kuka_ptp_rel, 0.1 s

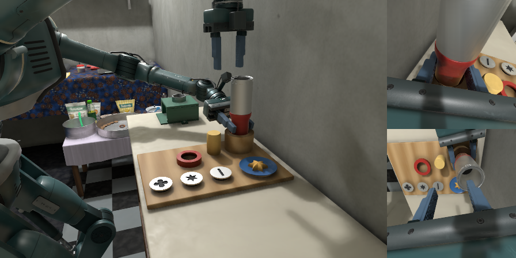R joints 120 16 -117 67 -59 88 -56, 547 -115 249, 0 -4 -100, 99 16 0, 54. L joints 66 11 -81 53 -31 38 -89, 587 -119 81, 13 -96 -25, -99 -14 0, 47. Torso joints 344. Base. Camera 265 -712 352, 28 88 -39, 95 -31 -3

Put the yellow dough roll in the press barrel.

R: PTP_REL {A1 0.19, A2 1.61, A3 0.49, A4 4.66, A5 -1.62, A6 -1.20, A7 -3.30}
R: GRIP(52.3)
L: PTP_REL {A1 0.01, A2 -0.04, A3 0.01, A4 -0.10, A5 0.01, A6 0.06, A7 0.00}
L: GRIP(39.0)
